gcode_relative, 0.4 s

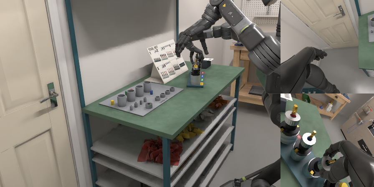R 412 -558 155, -1 0 -100, -92 -38 1, 34, tips 16 22 124, 24 70 125, 6 72 126, -10 42 56, -22 42 51. L 407 290 423, 0 0 -100, -97 -25 0, 96, tips 15 12 123, 21 -106 124, 4 -106 125, -13 -107 122, -28 -104 102. Base. Camera 361 1362 668, 23 -90 -37, -97 -23 -5

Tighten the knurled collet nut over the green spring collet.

T1 G91 G1 X-0.1 Y0.7 Z0.2 A0.0 B-0.2 C-44.8 S19.5
T2 G91 G1 X0.0 Y0.3 Z-0.1
